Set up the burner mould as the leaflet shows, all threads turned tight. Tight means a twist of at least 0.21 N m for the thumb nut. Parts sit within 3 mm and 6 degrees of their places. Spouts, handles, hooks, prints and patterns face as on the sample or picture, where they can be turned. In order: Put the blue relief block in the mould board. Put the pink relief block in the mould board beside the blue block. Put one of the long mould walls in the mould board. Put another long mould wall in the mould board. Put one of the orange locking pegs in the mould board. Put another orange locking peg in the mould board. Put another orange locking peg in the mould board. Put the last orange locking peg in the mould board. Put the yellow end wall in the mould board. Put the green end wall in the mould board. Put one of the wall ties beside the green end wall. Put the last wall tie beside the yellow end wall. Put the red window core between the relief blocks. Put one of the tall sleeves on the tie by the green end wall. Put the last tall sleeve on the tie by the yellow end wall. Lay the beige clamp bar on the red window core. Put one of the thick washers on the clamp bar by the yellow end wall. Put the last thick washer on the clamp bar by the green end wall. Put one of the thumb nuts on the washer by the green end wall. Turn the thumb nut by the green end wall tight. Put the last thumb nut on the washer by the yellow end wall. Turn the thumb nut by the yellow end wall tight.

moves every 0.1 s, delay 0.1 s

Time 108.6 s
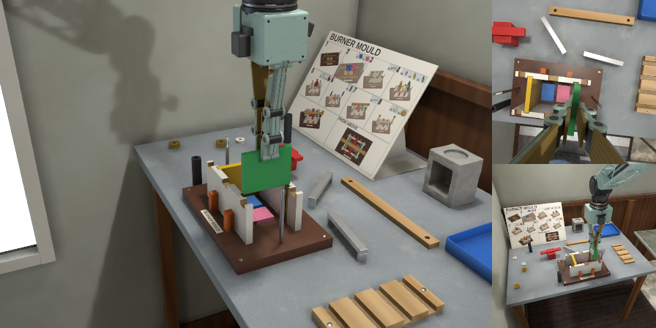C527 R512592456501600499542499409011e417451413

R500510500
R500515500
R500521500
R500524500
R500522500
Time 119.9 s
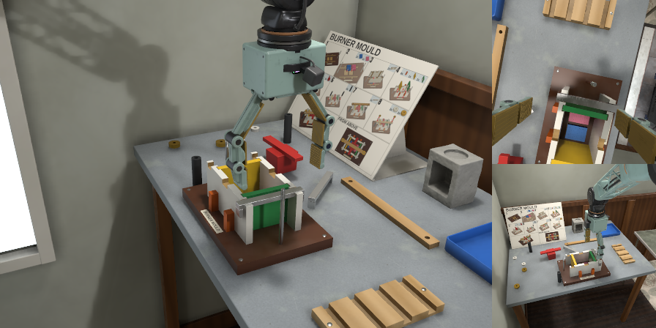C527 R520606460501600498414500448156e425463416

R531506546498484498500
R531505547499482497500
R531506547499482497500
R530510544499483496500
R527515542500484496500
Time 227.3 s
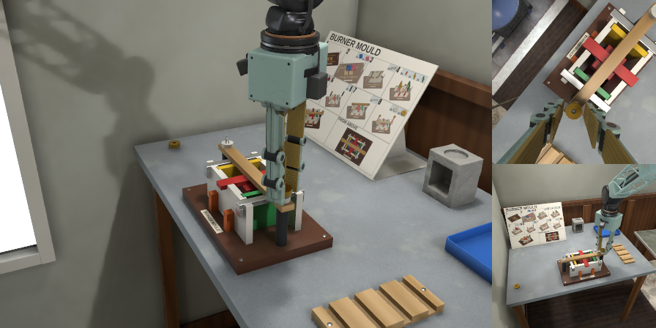C527 R519604442500600500553500585037e425457406

hold
hold
hold
R500500500500509500500
R500500500500525500500
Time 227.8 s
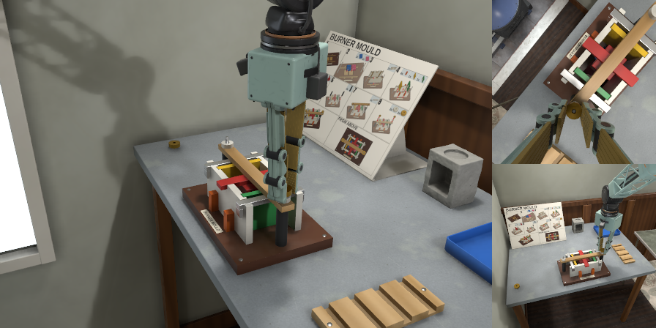C527 R519604442500600500554500584028e425457406

R500500500500538500500
R500500500500542500500
R500500500500541500500
R500500500500541500500
R500500500500541500500
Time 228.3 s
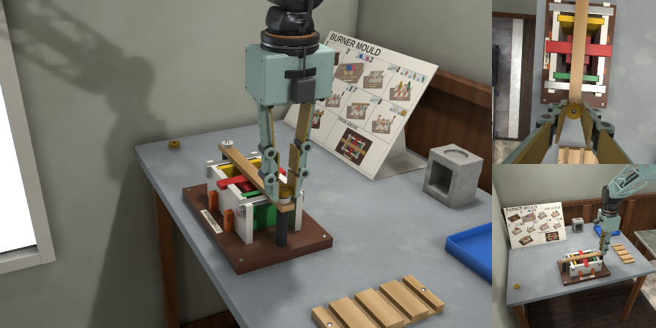C527 R519604442500600500595500531028e425457406

R500500500500542500500
R500500500500542500500
R500500500500542500500
R500500500500541500500
R500500500500541500500
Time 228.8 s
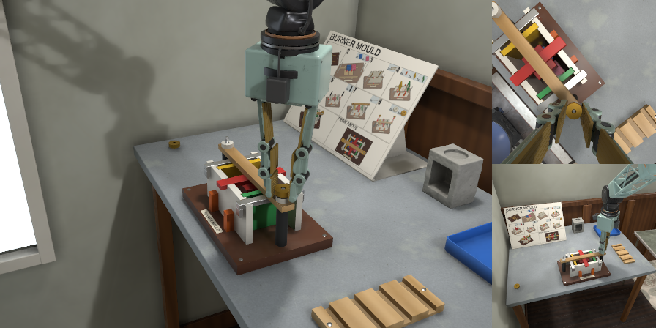C527 R519604442500600500590500457028e425457406

R500500500500542500500
R500500500500541500500
R500500500500541500500
R500500500500541500500
R500500500500542500500
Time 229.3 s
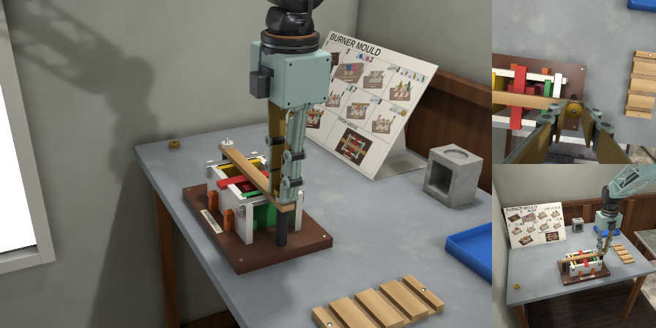C527 R520604442500600500536500407028e425457406

R500500500500542500500
R500500500500541500500
R500500500500541500500
R500500500500541500500
R500500500500541500500
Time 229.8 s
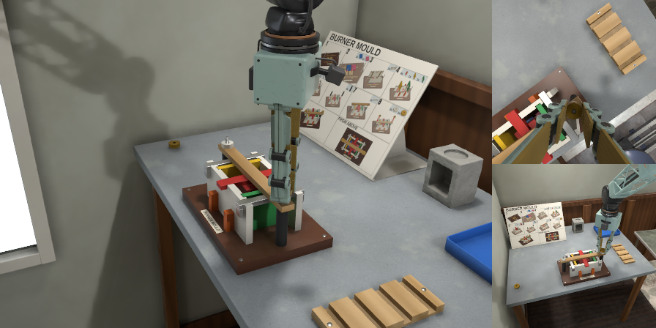C527 R520604442500600500461500408028e425457406

R500500500500541500500
R500500500500542500500
R500500500500541500500
R500500500500541500500
R500500500500542500500
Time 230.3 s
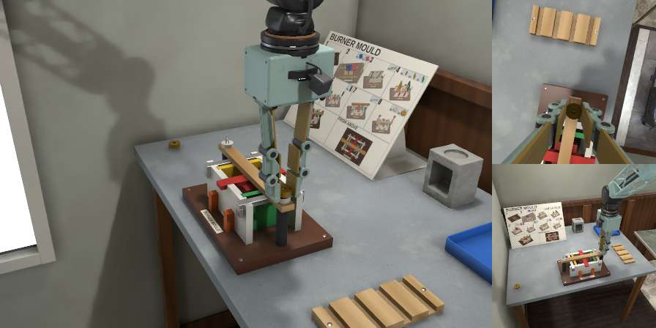C527 R519604442500600500409500459028e425458406

R500500501500542500500
R500500501500541500500
R500500500500541500500
R500500500500541500500
R500500500500541500500
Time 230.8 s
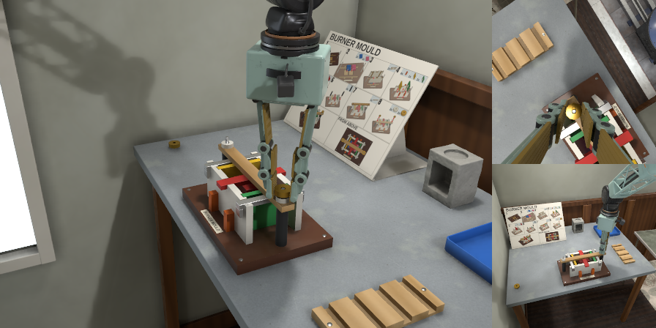C527 R519604442500600500406500533028e425458406

R500500501500542500500
R500500501500542500500
R500500500500532500500
R500500500500516500500
hold
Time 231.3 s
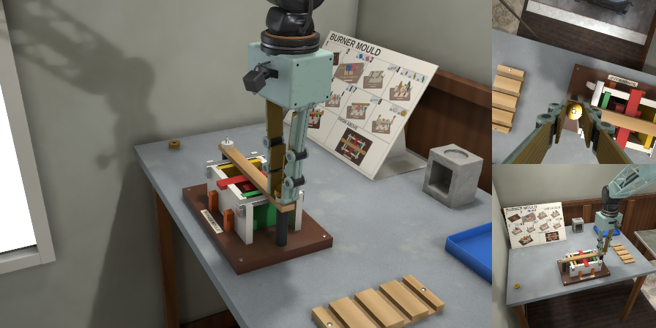C527 R519604442500600500447500585028e425458406

hold
R500500500500500500514
hold
hold
hold
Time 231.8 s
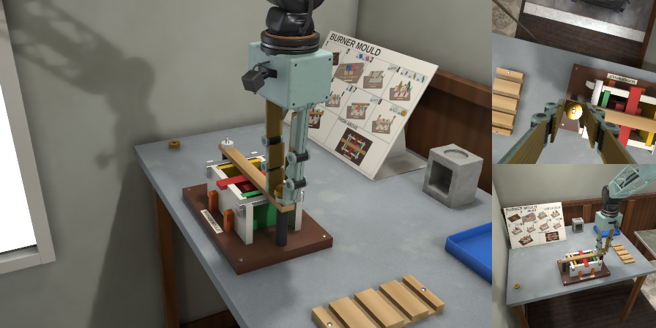C527 R519604442500600500448500585043e425458406

R500500500500497500500
R500500500500483500500
R500500500500468500500
R500500500500459500500
R500500500500458500500
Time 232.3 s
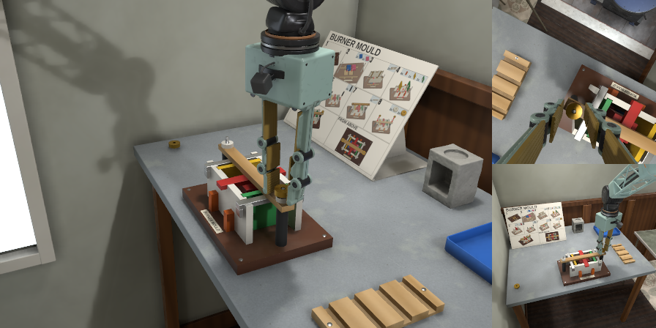C527 R519604442500600500424500565043e425458406

R500500500500459500500
R500500500500459500500
R500500500500458500500
R500500500500458500500
R500500500500459500500
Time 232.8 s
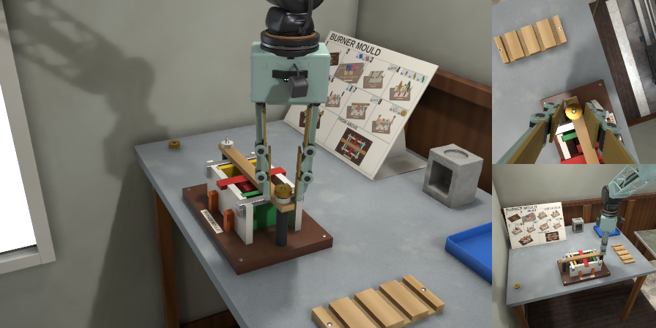C527 R519604442500600500400500494043e425458406

R500500500500459500500
R500500500500459500500
R500500500500459500500
R500500500500459500500
R500500500500458500500
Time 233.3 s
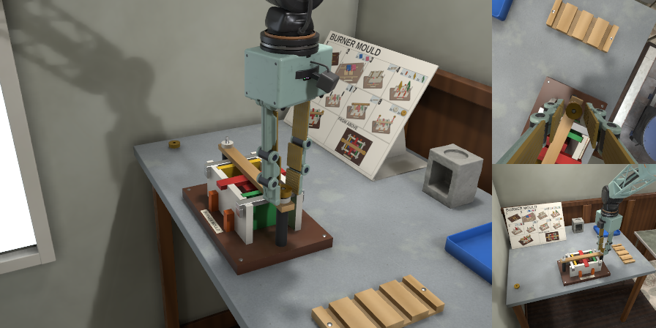C527 R519604442500600500431500428043e425457406

R500500500500458500500
R500500500500459500500
R500500500500459500500
R500500500500459500500
R500500500500459500500
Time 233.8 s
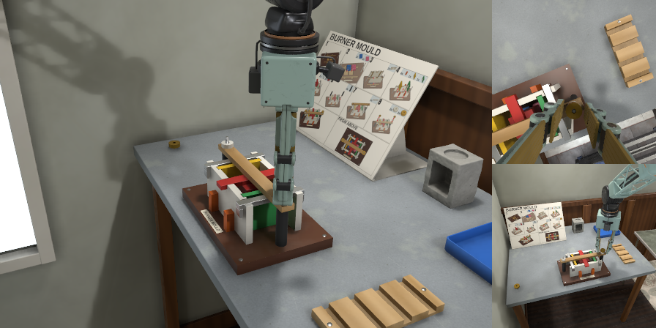C527 R519604442500600500500500400043e425457406

R500500500500458500500
R500500500500459500500
R500500500500459500500
R500500500500459500500
R500500500500458500500
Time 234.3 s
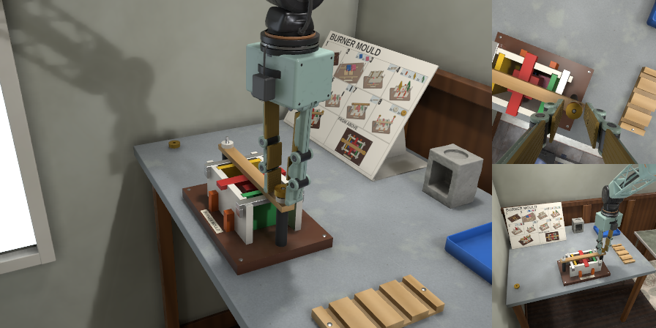C527 R519604442500600500569500428043e425457406

R500500500500459500500
R500500500500459500500
R500500500500459500500
R500500500500458500500
R500500500500458500500
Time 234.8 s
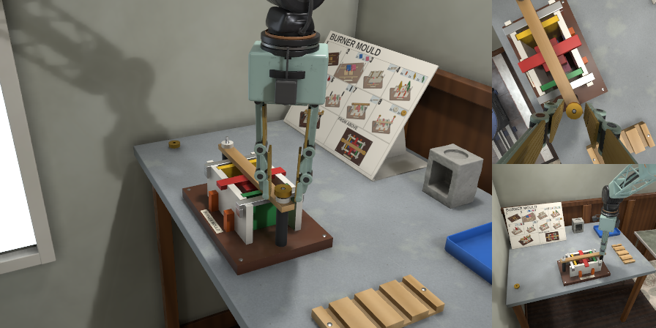C527 R519604442500600500600500495043e425458406

R500500500500459500500
R500500500500459500500
R500500500500459500500
R500500500500459500500
R500500500500462500500
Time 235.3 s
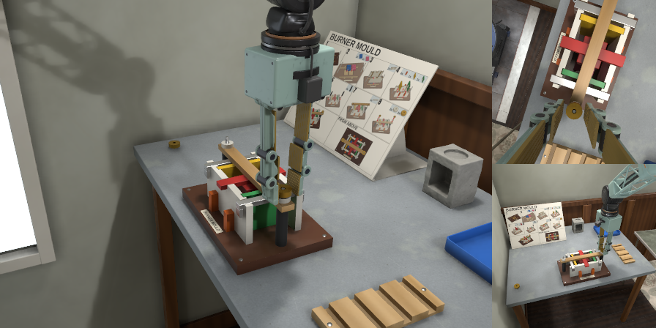C527 R519604442500600500576500565043e426458406

R500500500500475500500
hold
hold
R500500500500501500475
hold
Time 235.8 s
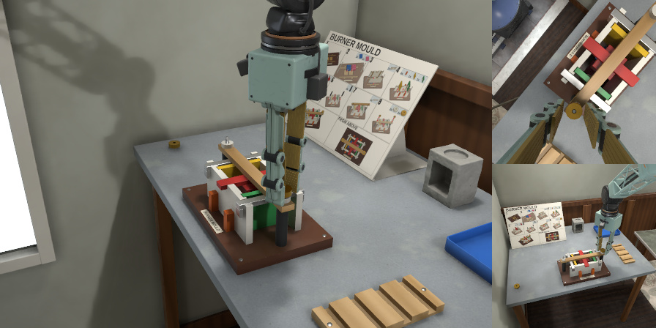C527 R519604442500600500554500584043e426458406

hold
hold
R500500500
hold
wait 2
R500500500500517500500
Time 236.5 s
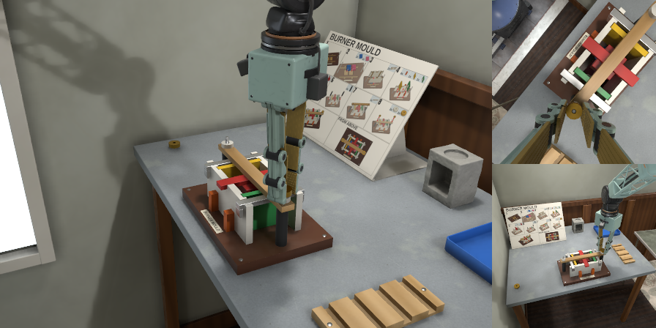C527 R519604442500600500554500584030e426458406

R500500500500534500500
R500500500500543500500
R500500500500543500500
R500500500500542500500
R500500500500542500500
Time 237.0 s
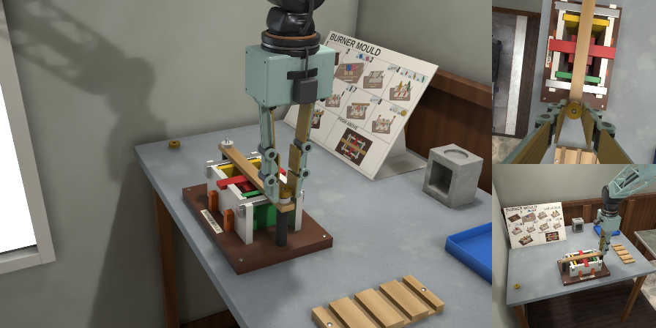C527 R519604442500600500593500536030e426458406

R500500500500543500500
R500500500500543500500
R500500500500542500500
R500500500500543500500
R500500500500543500500
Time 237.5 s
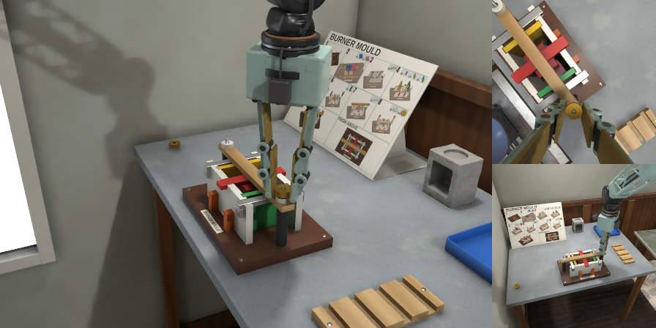C527 R519604442500600500592500460030e426458406

R500500500499543500500
R500500500499542500500
R500500500500542500500
R500500500500542499500
R500500500500543500500
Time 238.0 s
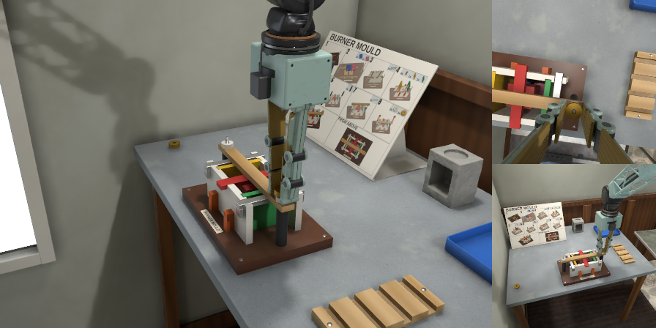C527 R520604442500600500537500407030e426458406

R500500500500543500500
R500500500500543500500
R500500500500542500500
R500500500500542500500
R500500500500542500500
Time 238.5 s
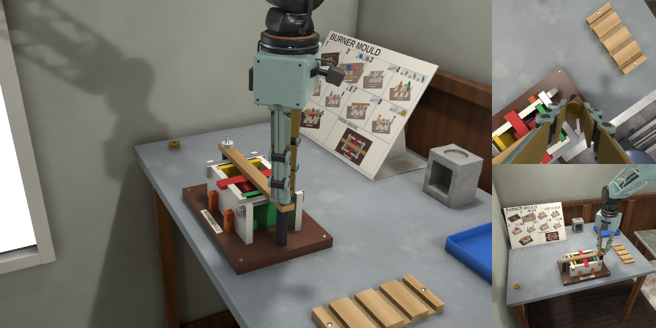C527 R520604442500600500461500408030e425458406

R500500500500542500500
R500500500500539500500
R500500500500535500500
R500500500500534500500
R500500500500534500500
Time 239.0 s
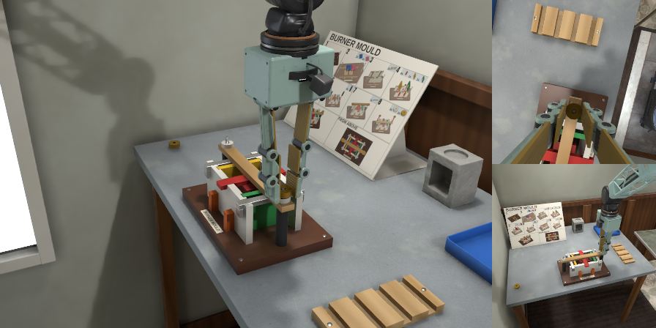C527 R519604442500600500411500455030e425458406

R500500500500533500500
R500500500500533500500
R500500500500533500500
R500500500500534500500
R500500500500534500500
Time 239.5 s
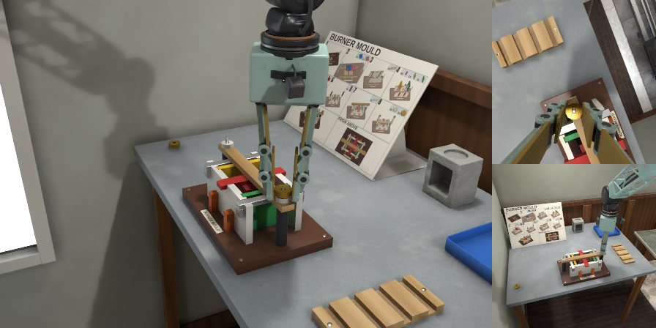C527 R519604442500600500401500514031e425458406

R500499500500534500500
R500499500500533500500
R500499501500531500500
R500499500500520500500
R500499500500509500500
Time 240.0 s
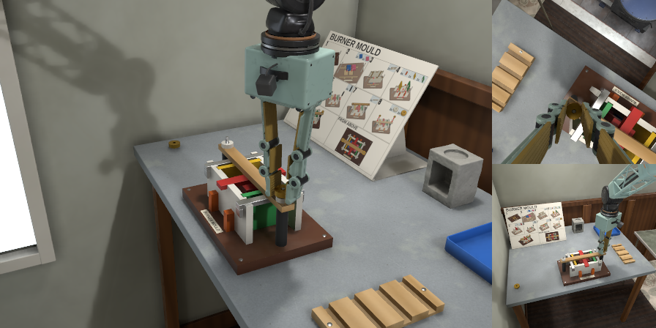C527 R519604442500600500424500565029e426458406

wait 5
R500498500
hold
hold
R500498500500501500514
hold
hold
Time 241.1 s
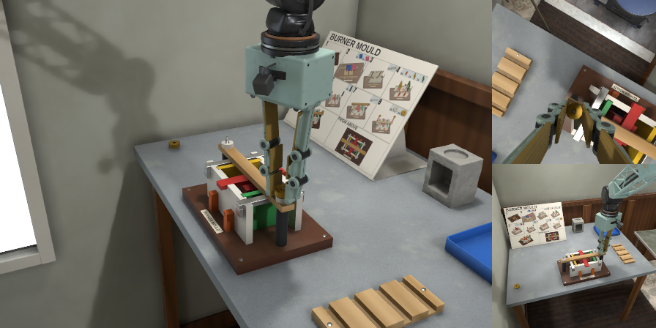C527 R519604442500600500426500568031e426458406

hold
hold
hold
R500496500
R500487500
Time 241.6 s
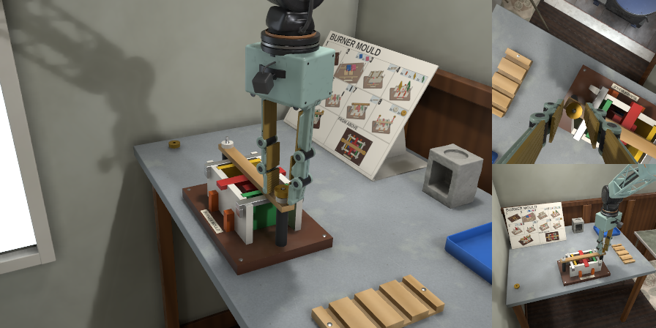C527 R519604442500600500427500568043e425458406

R496478503500499500500
R490474508501497500500
R480479517501493499508
R468487528501488499500
R460496537501484499500
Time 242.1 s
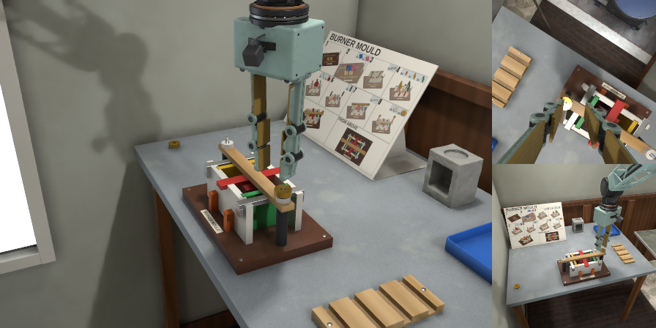C527 R514593446501600501422500563045e420451406

R459501541502483499500
R461503541502482500500
R463505541503481500500
R466506541503480500500
R468505541504480501500
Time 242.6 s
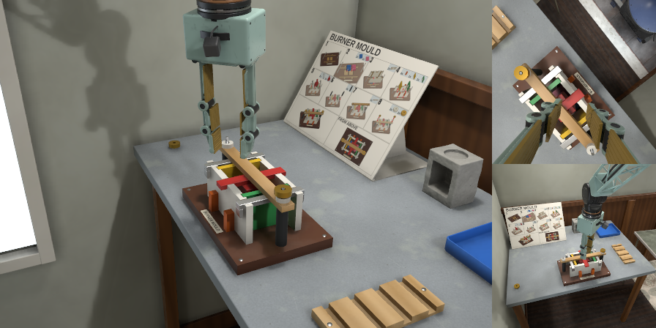C527 R494595468503600505406501535051e407443416

R471505541504481501500
R472507541504481501500
R473506541504480501500
R476507541504481501500
R477507542504481501500
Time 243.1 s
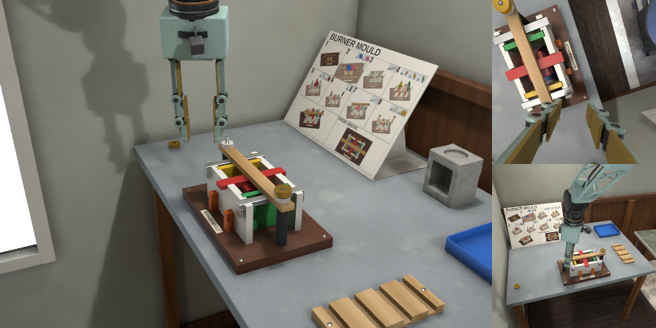C527 R479598490501599510400501499051e401442426

R477507543504481501500
R479508544504480502500
R480510544504480502500
R481511546504481502500
R481511548504481502500
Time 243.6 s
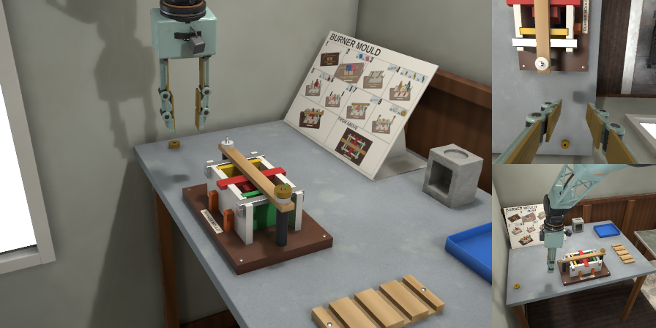C527 R467602512494599514407500464051e399448438

R483513549504481502500
R483515551504481502500
R484517552504482502500
R486520552504482502500
R488524549504483502500
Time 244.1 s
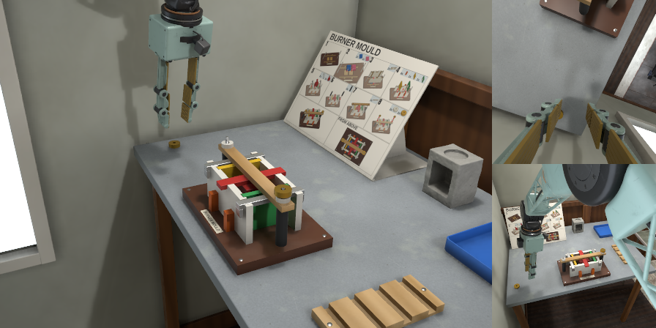C527 R458609539486598514424499435051e399462454

R490528545504485502500
R492530537504488502500
R495529526503491502500
R498524514503494501500
R501517506503496500500
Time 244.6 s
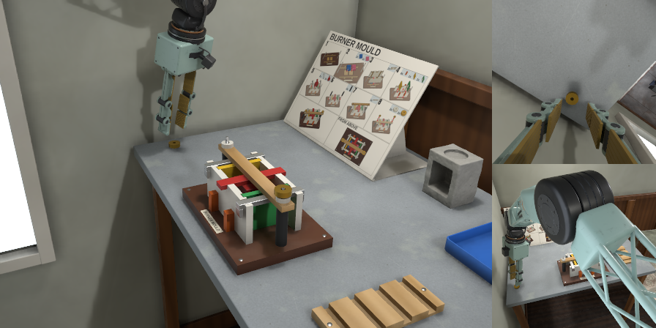C527 R454623558479597513442498419051e401484469

R501509501
R501504500
hold
hold
hold
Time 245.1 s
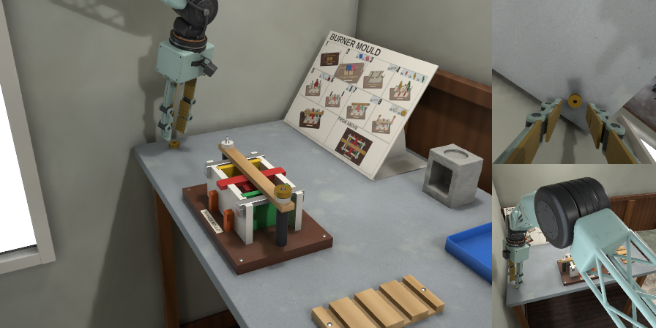C527 R454626559479597514444500417051e403488470

hold
R500501500
hold
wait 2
R500506500
R500512500
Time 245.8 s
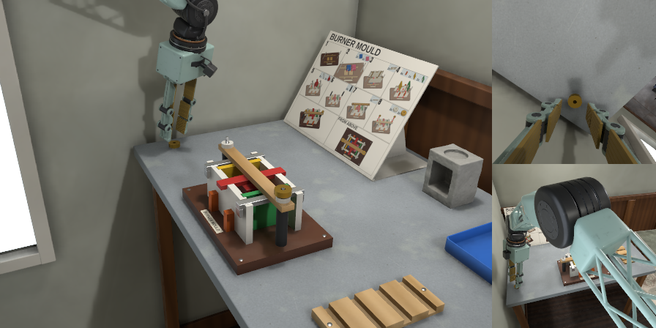C527 R454626559479597515444500417051e403488470

R500516500
R500513500
R500509500500500500500
R500506500
hold
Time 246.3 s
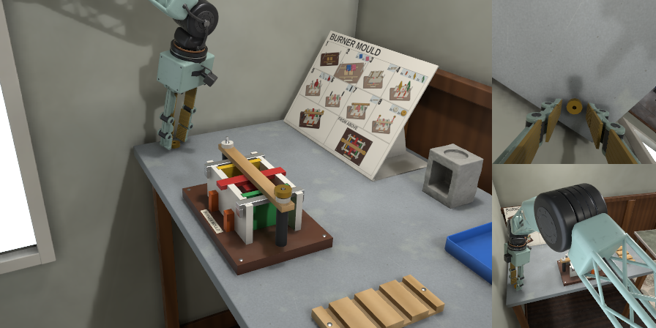C527 R454633559479597514444500417051e404492471

R500501500
R500501499500500500467
hold
R500500500
hold
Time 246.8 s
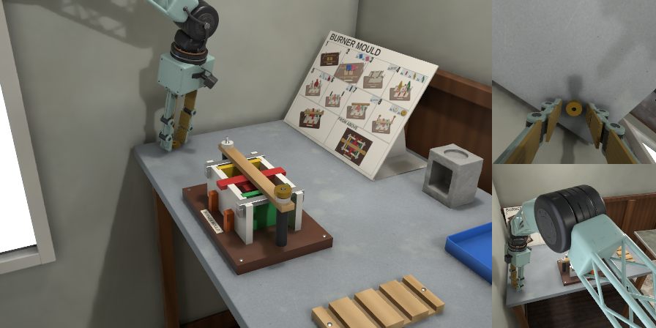C527 R454634558478597514444500417046e404492471

hold
hold
R500495499500499500500
R501486499500498500500
R506475492500495500500
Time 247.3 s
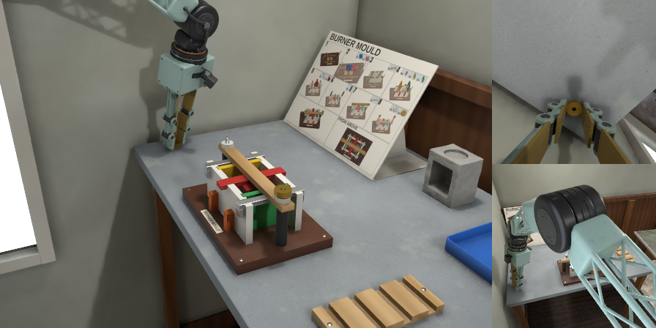C527 R454633558478597514444500417030e404492471

R514466479500489500500
R521464468500484501500
R524466463500482501500
R525473463499481501500
R524475462498481501500
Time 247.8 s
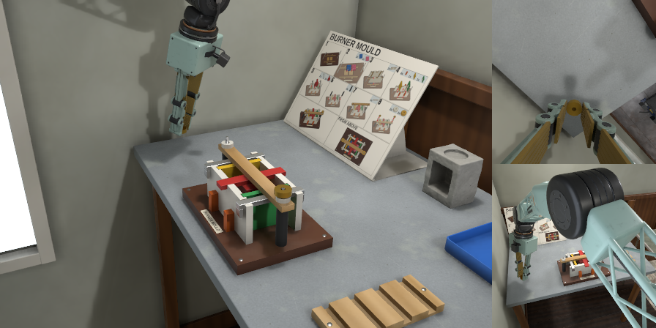C527 R462617547477597511463501407030e406483463

R524478464498480501500
R523479464498480500500
R524480464499480500500
R524480464499480500500
R524480463499481500500
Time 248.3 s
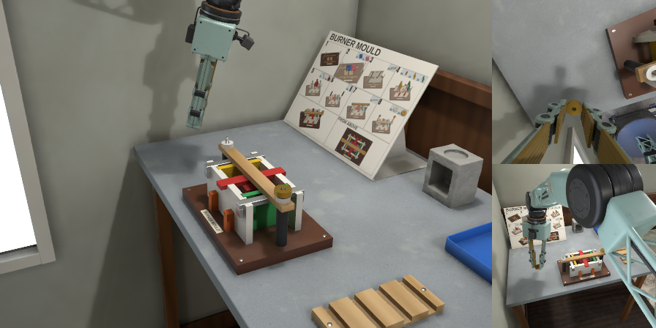C527 R474605528475597502497501400030e412480455

R525479462498480500500
R526480461498481500500
R526484461498482500500
R524488463499485500500
R520494469499488500500
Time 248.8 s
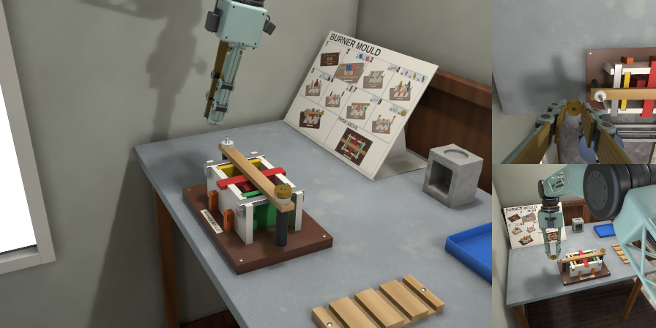C527 R487595508475597493531501405030e417478446

R515502478499492500500
R508507489499495500500
R503507496
R501504499499499499500
hold
